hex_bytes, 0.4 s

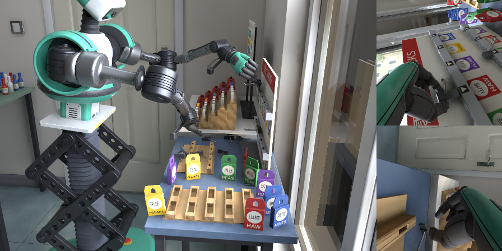R 42 540 1435, 59 68 43, -57 -3 82, 10, tips 15 29 124, 16 64 126, 6 43 74, -10 41 66, -21 39 60. L 270 284 1319, 84 54 -8, 10 -1 99, 7, tips 15 -31 124, 15 -61 125, 7 -45 63, -10 -43 56, -22 -42 51. Base. Camera 583, 0 33 94, 100 0 0

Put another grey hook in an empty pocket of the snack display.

8238038787FD84B7C3E6B800800800800800800800800800800800800800800800800800800800800800FFF800800800800800800800800800800800800800800800800800800
